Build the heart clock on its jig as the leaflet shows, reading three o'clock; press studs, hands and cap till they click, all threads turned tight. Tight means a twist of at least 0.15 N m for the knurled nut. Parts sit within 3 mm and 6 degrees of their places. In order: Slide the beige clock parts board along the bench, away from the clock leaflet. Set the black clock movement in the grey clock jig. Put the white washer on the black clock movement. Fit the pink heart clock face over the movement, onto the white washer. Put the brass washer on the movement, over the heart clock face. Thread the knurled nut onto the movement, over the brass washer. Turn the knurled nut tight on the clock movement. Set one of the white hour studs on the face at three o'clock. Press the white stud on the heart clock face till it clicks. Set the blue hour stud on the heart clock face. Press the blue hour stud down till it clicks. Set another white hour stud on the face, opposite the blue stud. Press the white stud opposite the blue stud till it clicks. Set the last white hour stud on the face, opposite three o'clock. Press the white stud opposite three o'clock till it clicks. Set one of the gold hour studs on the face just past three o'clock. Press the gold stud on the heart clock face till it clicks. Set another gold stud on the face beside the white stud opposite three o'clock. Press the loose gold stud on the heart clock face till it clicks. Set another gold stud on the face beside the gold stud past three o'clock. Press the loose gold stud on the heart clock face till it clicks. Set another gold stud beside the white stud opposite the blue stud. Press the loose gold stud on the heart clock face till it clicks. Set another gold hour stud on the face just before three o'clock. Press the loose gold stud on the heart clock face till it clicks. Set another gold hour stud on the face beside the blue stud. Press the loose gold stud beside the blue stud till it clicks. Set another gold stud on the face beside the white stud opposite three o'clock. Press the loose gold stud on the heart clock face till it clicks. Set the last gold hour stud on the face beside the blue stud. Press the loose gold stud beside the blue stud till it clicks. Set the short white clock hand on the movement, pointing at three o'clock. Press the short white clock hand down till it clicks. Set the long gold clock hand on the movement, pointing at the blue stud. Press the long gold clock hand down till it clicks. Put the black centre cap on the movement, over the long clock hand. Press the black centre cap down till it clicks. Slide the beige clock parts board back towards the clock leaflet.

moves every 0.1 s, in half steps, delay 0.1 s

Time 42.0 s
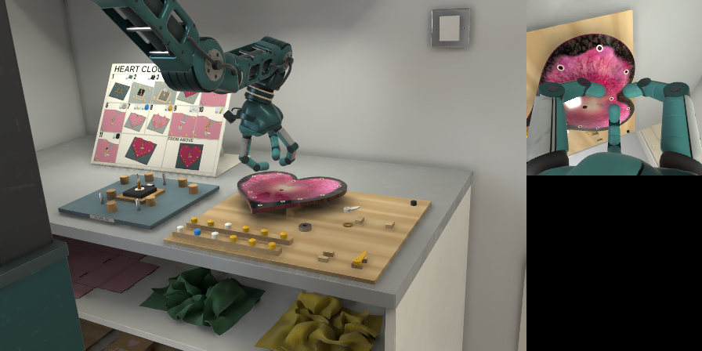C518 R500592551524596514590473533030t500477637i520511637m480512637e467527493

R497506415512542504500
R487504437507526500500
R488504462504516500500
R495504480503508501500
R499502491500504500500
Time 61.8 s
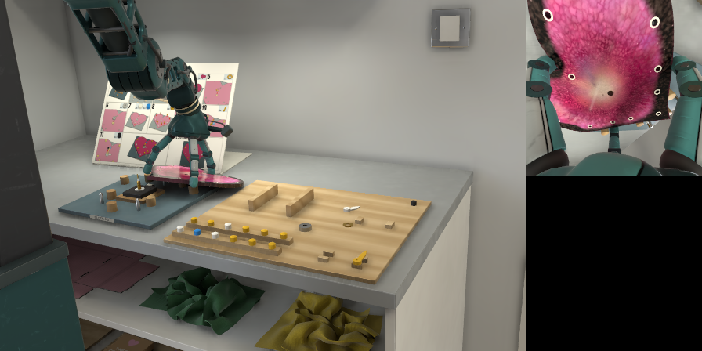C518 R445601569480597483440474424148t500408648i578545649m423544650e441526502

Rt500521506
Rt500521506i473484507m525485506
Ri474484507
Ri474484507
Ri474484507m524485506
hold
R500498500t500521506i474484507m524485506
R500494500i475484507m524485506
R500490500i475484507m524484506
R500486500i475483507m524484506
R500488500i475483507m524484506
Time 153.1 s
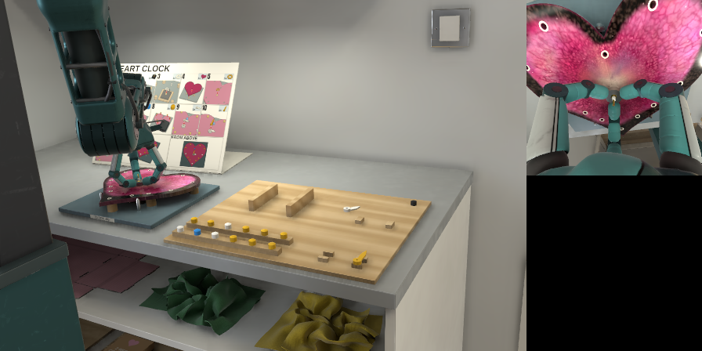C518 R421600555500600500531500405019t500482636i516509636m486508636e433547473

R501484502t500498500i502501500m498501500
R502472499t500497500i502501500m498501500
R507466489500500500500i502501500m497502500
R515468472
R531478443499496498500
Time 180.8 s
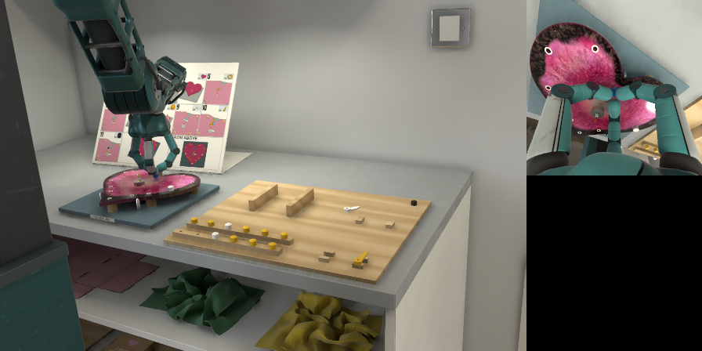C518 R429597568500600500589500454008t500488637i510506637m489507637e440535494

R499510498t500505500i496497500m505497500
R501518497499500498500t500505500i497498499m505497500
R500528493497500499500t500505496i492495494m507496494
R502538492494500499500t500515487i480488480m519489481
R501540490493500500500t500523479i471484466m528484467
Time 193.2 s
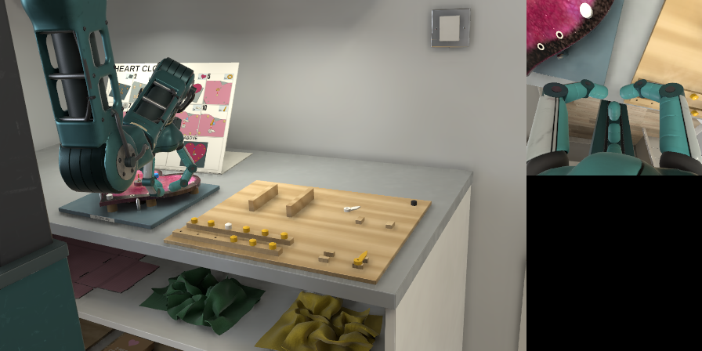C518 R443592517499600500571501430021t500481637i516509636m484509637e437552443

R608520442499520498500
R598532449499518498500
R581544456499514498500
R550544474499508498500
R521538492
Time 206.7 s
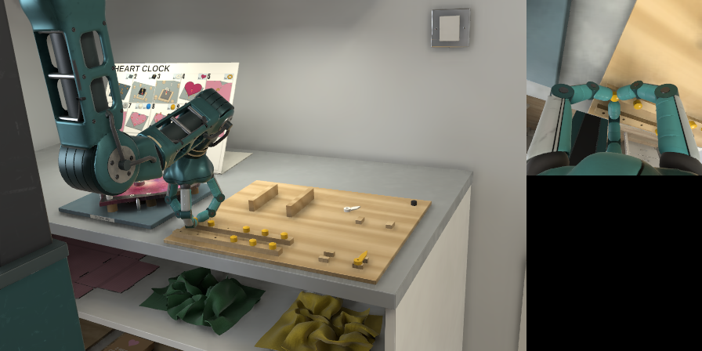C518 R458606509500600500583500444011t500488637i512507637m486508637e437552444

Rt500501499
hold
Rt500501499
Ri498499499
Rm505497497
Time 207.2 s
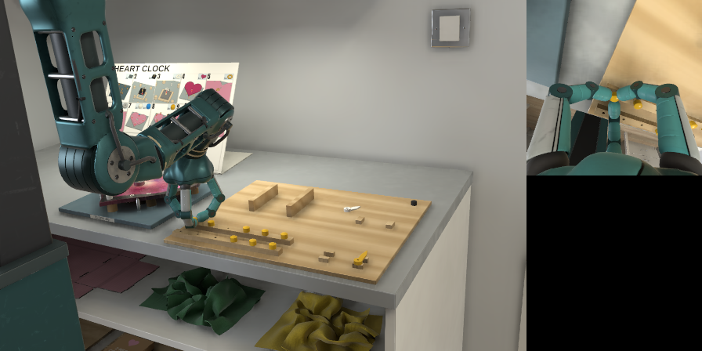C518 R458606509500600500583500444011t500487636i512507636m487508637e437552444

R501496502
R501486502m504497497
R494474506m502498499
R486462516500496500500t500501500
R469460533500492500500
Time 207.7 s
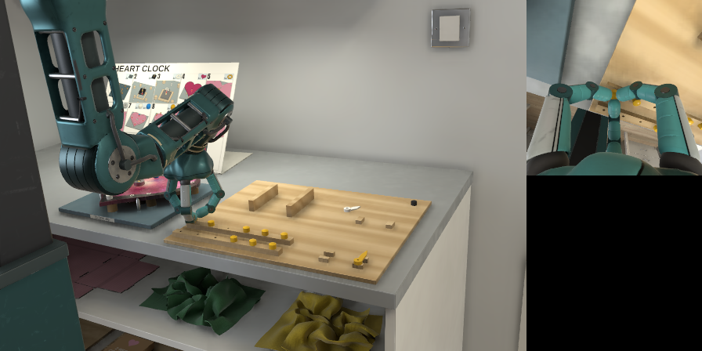C518 R458603510500600500583500444008t500487635i511506635m490506635e438552444

R448466556498490501500
R434476572498488501500
R430486577500488500500t500502499
R430494577501488502500i498499499m502499499
R432498573501490502500
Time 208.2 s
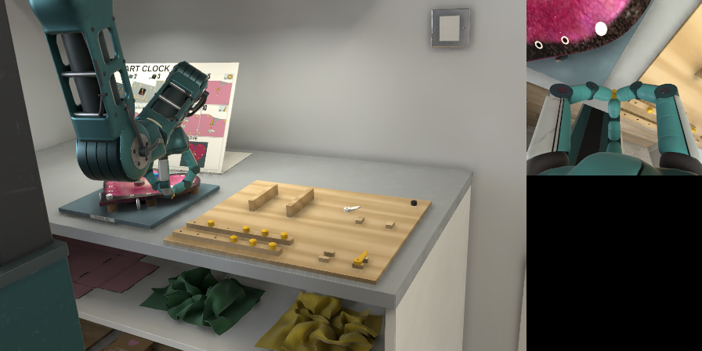C518 R443595525501600499588499453008t500487636i511506635m490506636e440551455

R444500561501492502500t500502499
R459504544501494502500
R476508526
R492510510
R501508502
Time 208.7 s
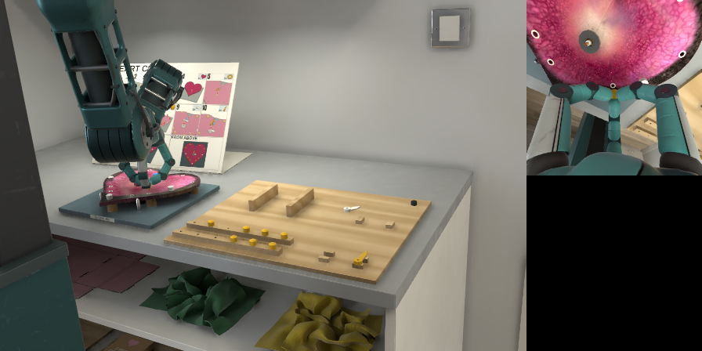C518 R430596539500600499591500459008t500487636i511506635m490506636e439548468

R502506499
hold
hold
hold
hold
hold
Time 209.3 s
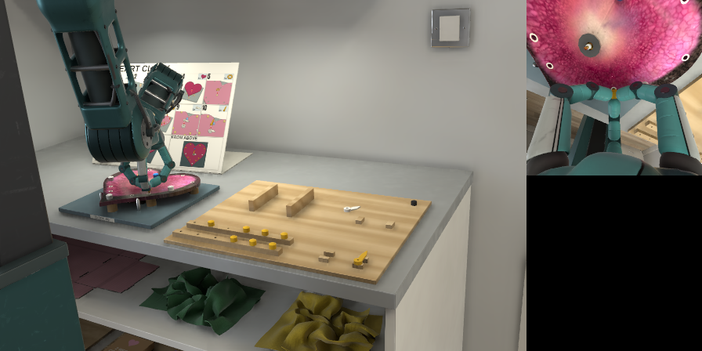C518 R430597540500600500591500459008t500487636i511506635m490506636e439548468

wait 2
R498502501
hold
R500504500
R500504500
R499506498
hold
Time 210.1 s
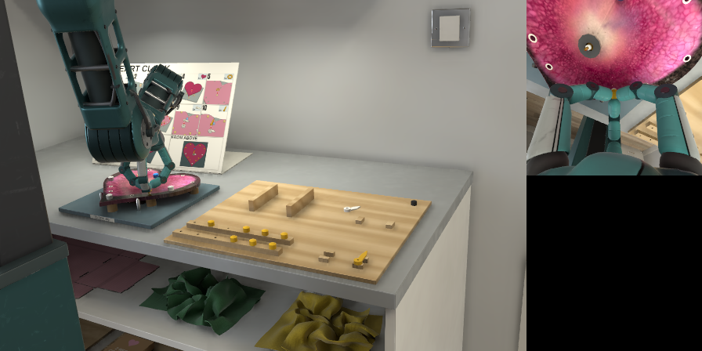C518 R430598540500600500591500459008t500487636i511506635m490506636e439548468

hold
hold
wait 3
Rt500501500i499500500m501500500
Rt500499500
R500502500i501501500m499501500
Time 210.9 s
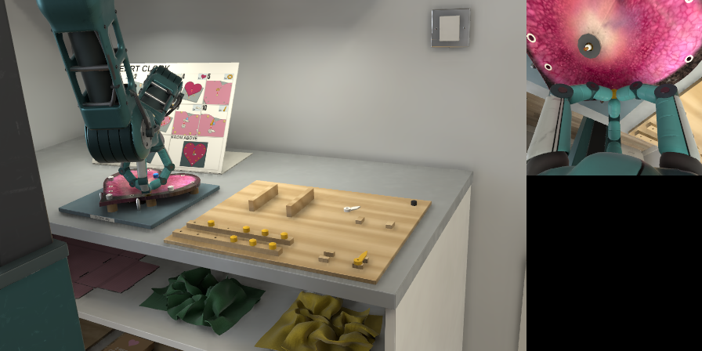C518 R430599540500600500591500459008t500488636i511506636m490506636e439548467

Rt500498500i502501500m498501500
Rt500497500i503502500m497502500
Rt500494500i505503500m494503500
hold
hold
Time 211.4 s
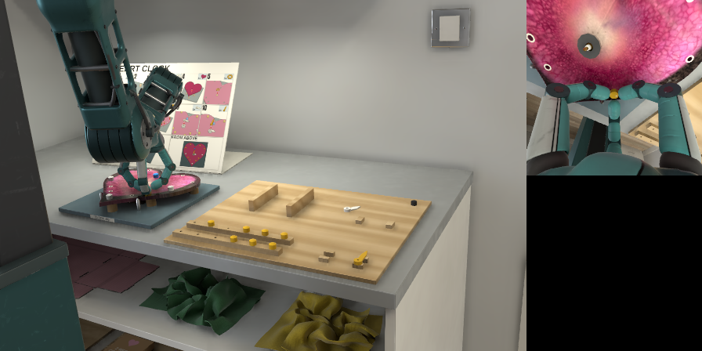C518 R430599540500600500591500459017t500483636i515508636m486508636e439548467

Ri501501501m498501501
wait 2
R500498500
R500496500
hold
R500496500
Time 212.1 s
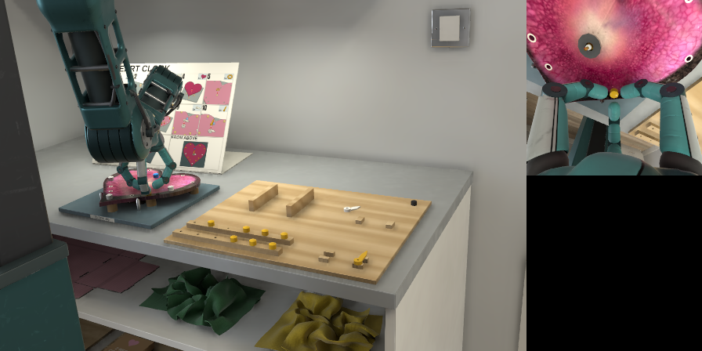C518 R430599540500600500591500459022t500481636i517510637m483510637e439548468

R500492500
R500490500
hold
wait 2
R501502502t500505501i495497500m504497500
hold
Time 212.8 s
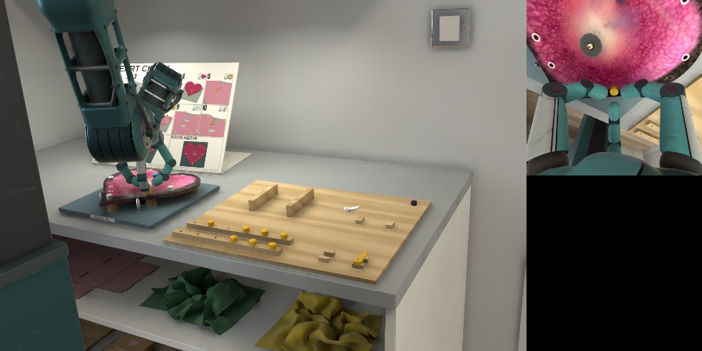C518 R430597540500600500591500459022t500481636i517510637m483510637e439548468

R500502500t500505500m505497500
R500502500t500505500i495497500m505497500
R500504500t500504500i495497500m505497500
R500504500t500504500i495497500m505497500
R501510497t500505500i495497500m505497500
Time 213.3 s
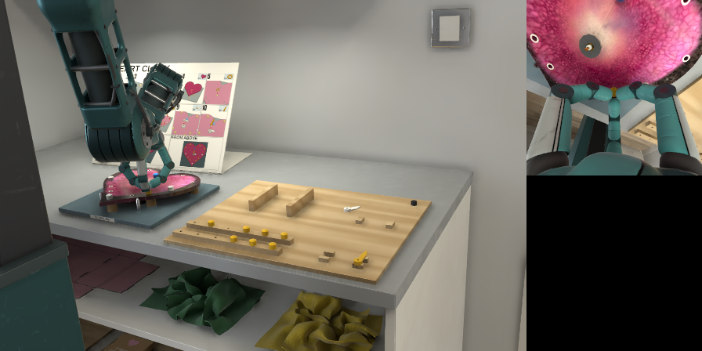C518 R430598540500600500591500459007t500488637i510506637m490506637e439548468

R501518497499500498500t500505500i496497500m505497500
R500528493496500498500t500503497i495497496m505497496
R501538490493500500500
R503540489t500502498
R504532491i496498499m504498499
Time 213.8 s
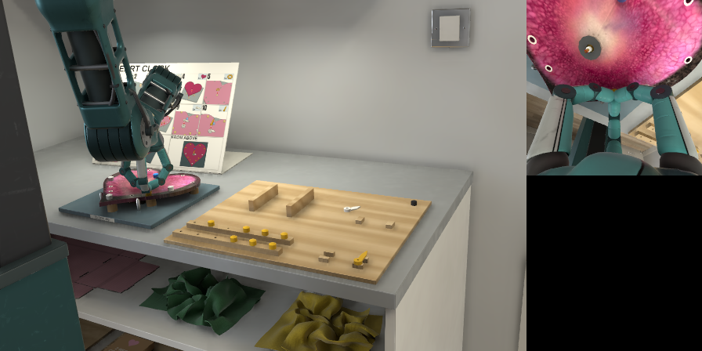C518 R429599540500600500591500459000t500491634i506504634m493504634e439548468

R503518493497500499500
R502506496499500498500
R502506496
R502506496
hold
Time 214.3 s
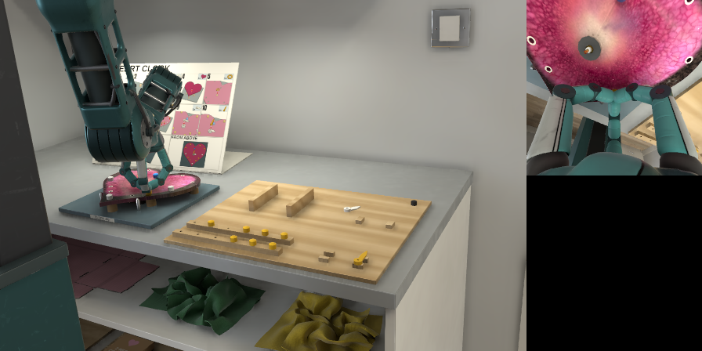C518 R430599540500600500591500459000t500491635i506503635m493504635e439548468

hold
R502494496t500501500i498499499m503499499
R506484491t500497500i503502500m498501500
R526480474501502502500t500492501i508505501m493504501
R550484452501504502500t500491501i509505501m491505501
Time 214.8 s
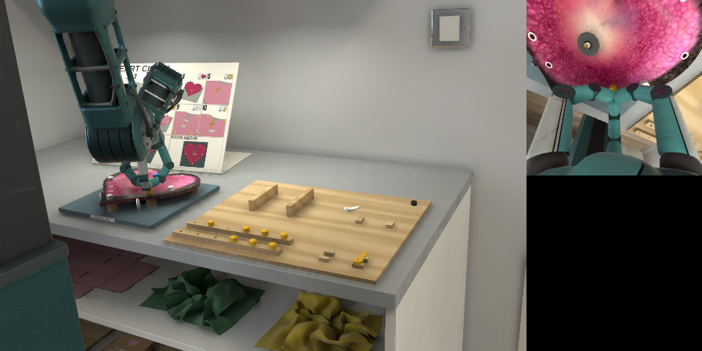C518 R431597539500600499591500458002t500489635i508504635m492504636e439548468

R564488436500506500500
R570494431499506498500
R573500431499508498500i502501500m498501500
R573504431500508500500
R573510431500508500500
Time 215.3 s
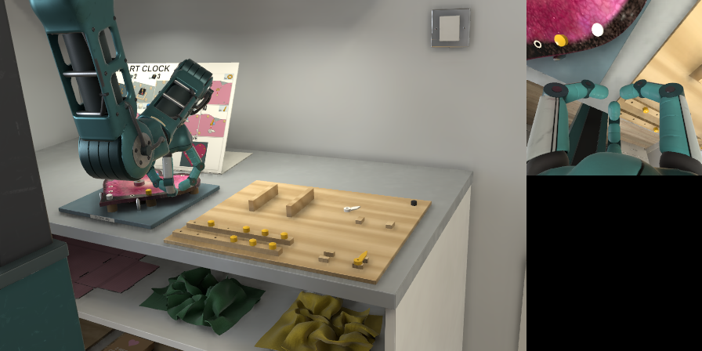C518 R447595523500600500589500453020t500481637i516509636m484509637e441551455

R569516433499510498500
R565526438499510498500
R554536447499508498500
R534538467
R514534489
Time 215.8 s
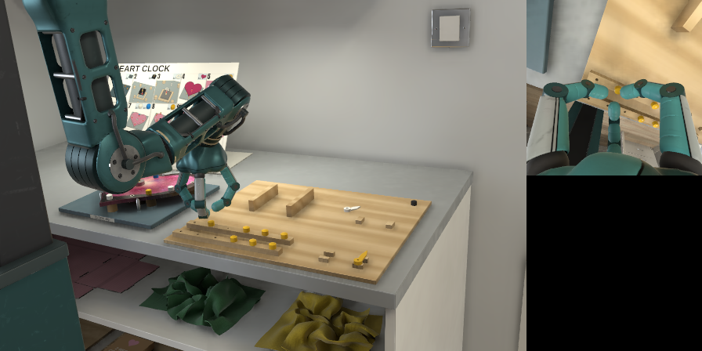C518 R466601505499600501584501446021t500481637i516509636m484509637e439552445

R502526499
R498516501
R500508500
hold
R500502500500502500500
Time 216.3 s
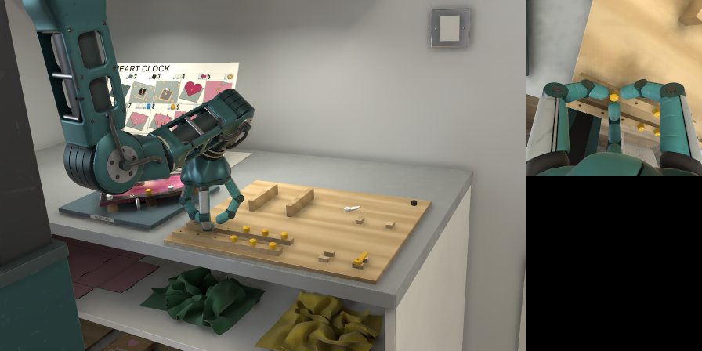C518 R467606504500600500584500446021t500481637i516509636m484509637e439552445

hold
hold
R500500500
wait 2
Rt500505500i496498500m505497500
hold
Rt500505500i496498500
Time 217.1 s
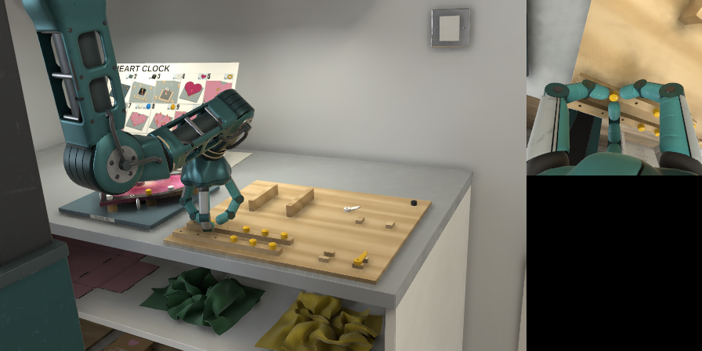C518 R467606504500600500584500445017t500484636i515508636m486508637e439552445

Rt500504500i496498500m500500499
Rt500499500i496498500
Rt500500499i498499498m504498497
Rm505497498
Rt500501499
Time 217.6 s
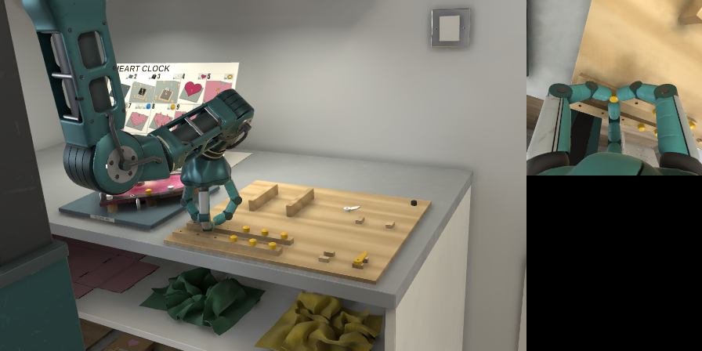C518 R467606504500600500584500445012t500486636i511506636m486508637e439552445

hold
Rt500501499i499499499m504497497
Rt500502499i498499499
Rm505497497
hold
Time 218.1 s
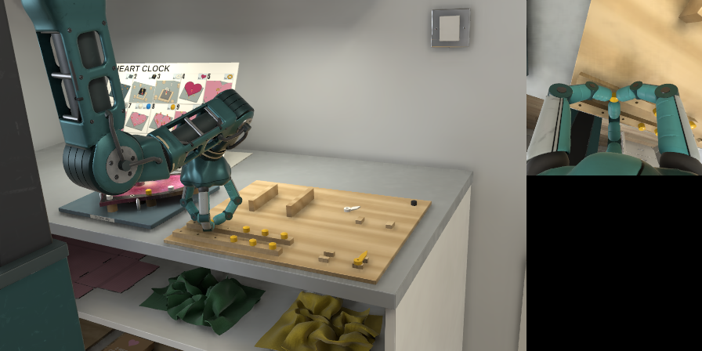C518 R467606504500600500584500445011t500487635i511506635m487508637e439552444

hold
hold
Rt500501500i499499500
R501498502
hold
Rm505497496
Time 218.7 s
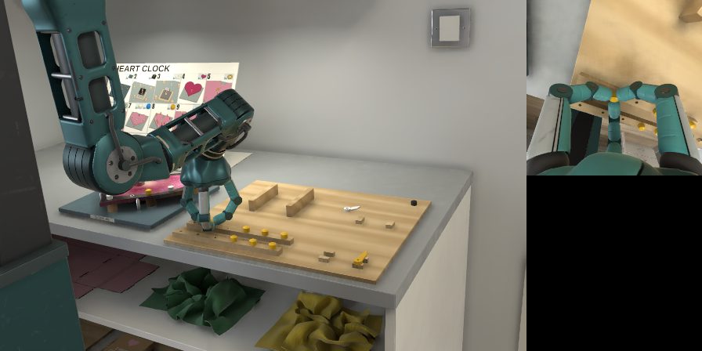C518 R467606504500600500584500445011t500487636i511506635m487508637e439552444

Rm503499497
Rt500501500i499499500m502499499
Rt500500499i499500500m500500501
Rt500499500i501500500m499500501
Rt500498500i502501500m499501500
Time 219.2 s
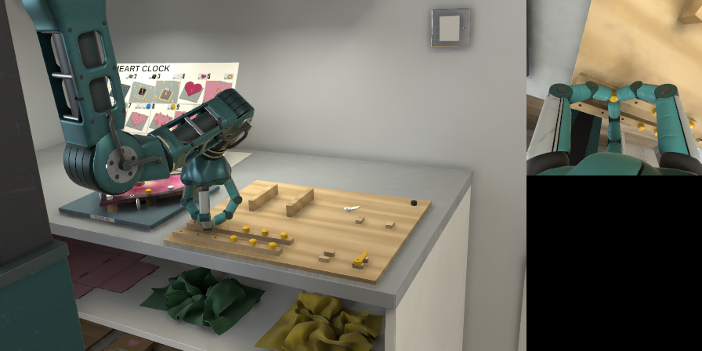C518 R467606504500600500584500445011t500487636i511506636m488507637e439552445

Rt500497500i503502499m498501499
Rt500497500i503502500m497501500
Rm498501500
hold
hold
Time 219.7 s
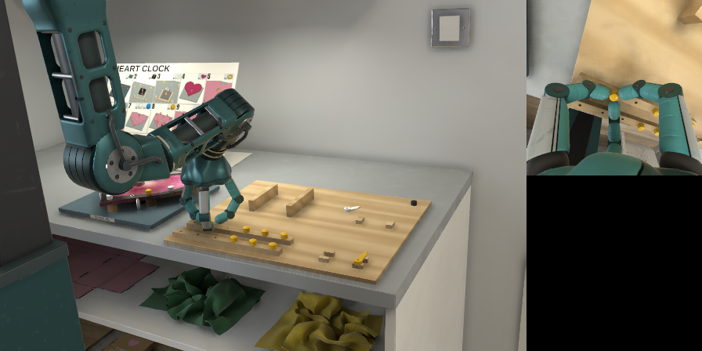C518 R467606504500600500584500445017t500483636i514508636m485509637e439552445

hold
Rt500505500i496498500m505497499
R500502500
Rt500505500i496498500
Rt500499500i496498500m501500500
R500500500t500501499i498499499m502499499
Rt500502498i497498497m504498497
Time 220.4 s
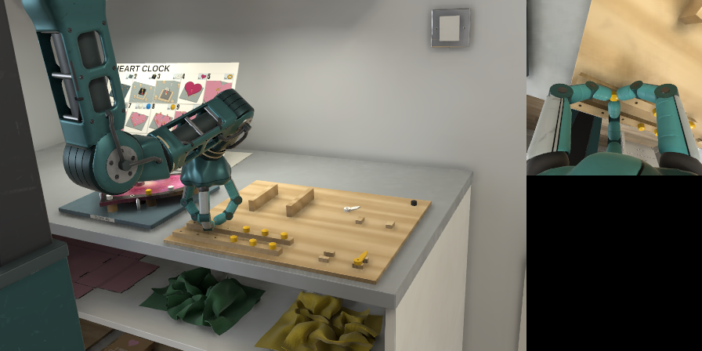C518 R467606504500600500584500445011t500486637i511507637m488507637e439552445

Rt500502499i499499498m503498498
Rm502499498
hold
hold
R500490500
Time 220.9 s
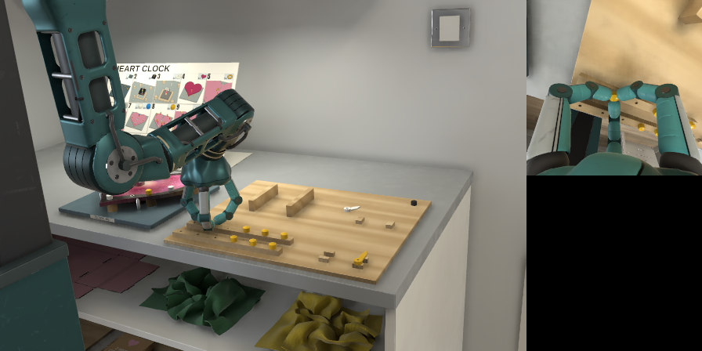C518 R467606504500600500584500445010t500487636i512507636m489507636e439552445

R498478501
R487460510500498500500
R471448525
R442450548500496500500
R417460571500494500500
